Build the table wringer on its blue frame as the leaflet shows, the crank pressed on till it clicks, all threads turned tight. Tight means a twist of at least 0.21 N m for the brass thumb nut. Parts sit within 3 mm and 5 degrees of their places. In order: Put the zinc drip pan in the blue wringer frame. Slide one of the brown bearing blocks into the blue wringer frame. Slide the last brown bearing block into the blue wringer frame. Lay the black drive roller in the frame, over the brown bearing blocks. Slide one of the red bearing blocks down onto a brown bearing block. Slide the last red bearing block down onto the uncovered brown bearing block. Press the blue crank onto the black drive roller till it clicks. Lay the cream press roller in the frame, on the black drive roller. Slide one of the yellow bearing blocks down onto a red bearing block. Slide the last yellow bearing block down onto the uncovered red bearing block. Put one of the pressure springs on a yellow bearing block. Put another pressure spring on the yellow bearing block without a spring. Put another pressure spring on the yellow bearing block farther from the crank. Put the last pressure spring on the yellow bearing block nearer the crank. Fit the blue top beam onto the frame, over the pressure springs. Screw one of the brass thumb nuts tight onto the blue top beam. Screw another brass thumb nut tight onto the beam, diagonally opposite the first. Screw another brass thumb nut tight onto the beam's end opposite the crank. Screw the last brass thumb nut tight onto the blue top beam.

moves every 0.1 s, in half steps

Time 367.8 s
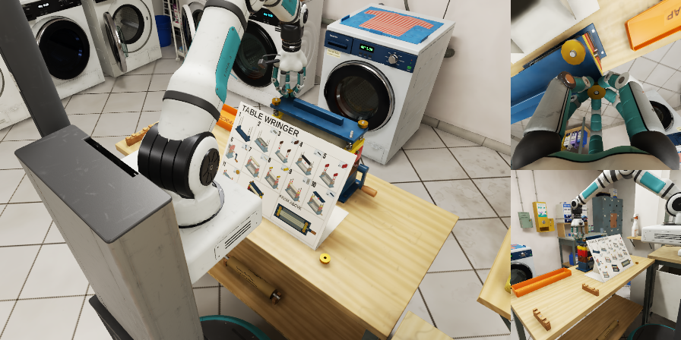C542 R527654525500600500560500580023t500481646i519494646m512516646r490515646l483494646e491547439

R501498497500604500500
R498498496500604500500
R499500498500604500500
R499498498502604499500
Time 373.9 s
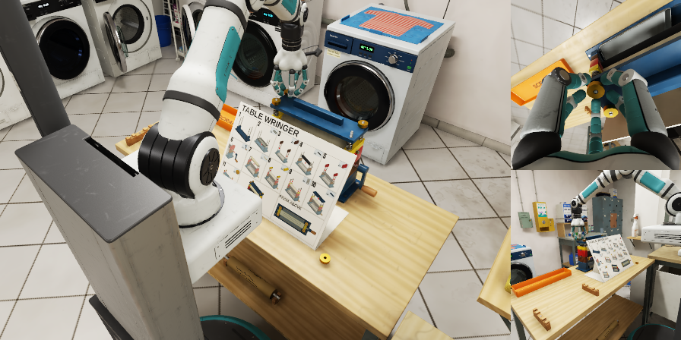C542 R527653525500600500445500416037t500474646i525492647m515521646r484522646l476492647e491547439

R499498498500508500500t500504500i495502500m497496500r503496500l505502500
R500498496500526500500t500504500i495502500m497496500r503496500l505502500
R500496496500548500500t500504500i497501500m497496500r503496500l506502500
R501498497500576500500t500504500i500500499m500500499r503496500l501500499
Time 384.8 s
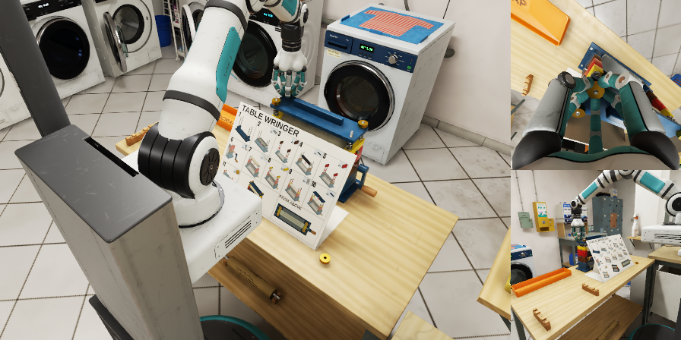C542 R527654525500600500538500407022t500481646i519494646m511515646r488515646l481495646e492547439

R501496497502596499500
R501496497500582500500
R501496497500554500500
R501496497500522500500m480476479r518481483
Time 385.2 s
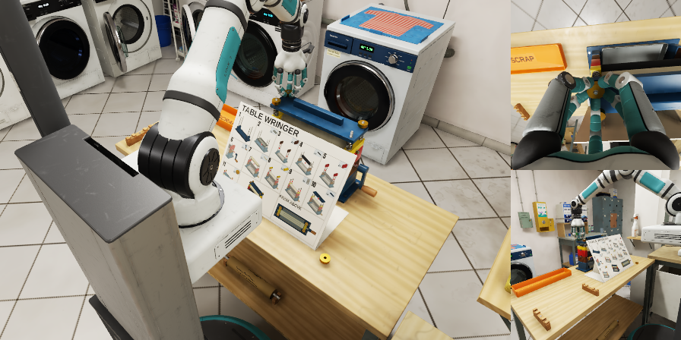C542 R527654525500600500480500402022t500482646i519494646m511515646r488515646l481495646e491547439

hold
hold
Rt500514493i482506490m486483488r512487491l520503489
R501496497500496500500t500503499i495502498m496496498r503497498l505501498
R501496497500494500500t500499500i501500500m500501500r499500500l499500500
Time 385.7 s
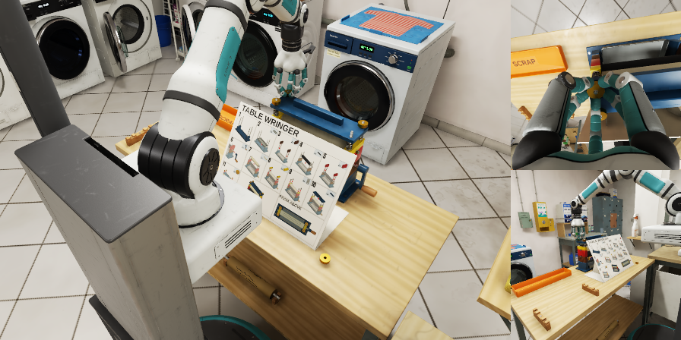C542 R527654525500600500478500402022t500481646i519494646m511515647r488516646l481495646e492547439

R500498496500490500500
R498498496502466499500t500499499m500500499r500500499l500500499
R498498496502438499500i500499499m501500499r501501499l500500499
R500498496500416500500t500497499i503498499m503502499r499503499l497499499
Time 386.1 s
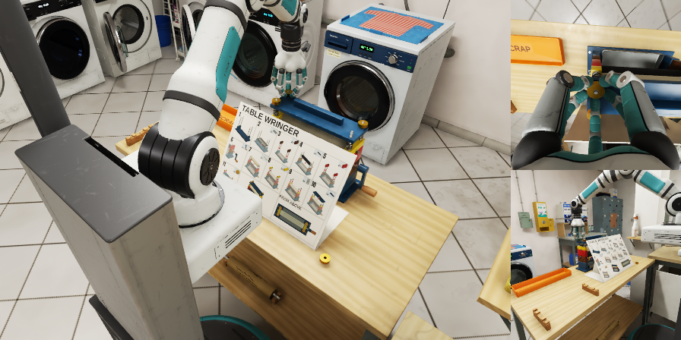C542 R527654525500600500497500400027t500479646i521494646m512518647r486517646l479494646e491547439

R501498497500402500500t500493500i506497500m505505500r498506500l494498500
R501498497500398500500t500493501i506498501m505505500
R500498496500398500500t500496501i503499501m503503500r498503501l497498501
R500498496500398500500m501501500
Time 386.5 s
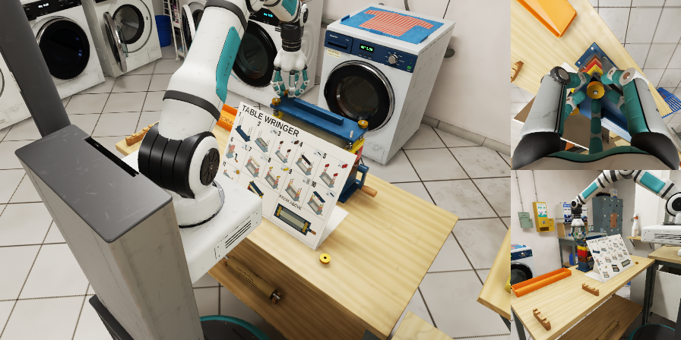C542 R527654525500600500571500430039t500472647i526491646m517522646r484522646l474493646e491547439

R500498496500398500500
R501498497500398500500
R499498498500396500500
R499498498500396500500
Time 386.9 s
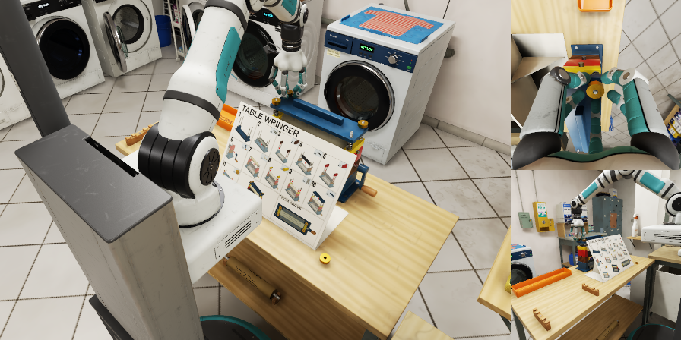C542 R527654525500600500600500499040t500472647i526491646m517522646r483522646l474492647e491547439

R500498496500398500500
R500496496500398500500
R501496497500398500500
R501498497500398500500
